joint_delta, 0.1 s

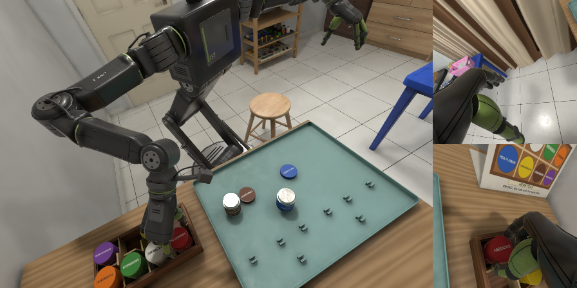R joints 110 96 -122 113 -134 78 -88, 364 -554 71, 0 1 -100, 41 -91 -1, 36, tips 14 12 124, 15 81 126, 6 45 63, -10 43 56, -22 41 51. L joints 70 70 -53 127 66 -86 52, 437 279 209, 0 0 -100, -100 0 0, 96, tips 15 12 123, 21 -106 124, 4 -106 125, -13 -107 122, -28 -104 102. Torso joints 382. Base. Camera 607 -566 570, -52 45 -73, 77 62 -17

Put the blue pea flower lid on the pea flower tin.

R512495539522524551488502t500499500i500501500m500500504r500499503l500499502 B500500500
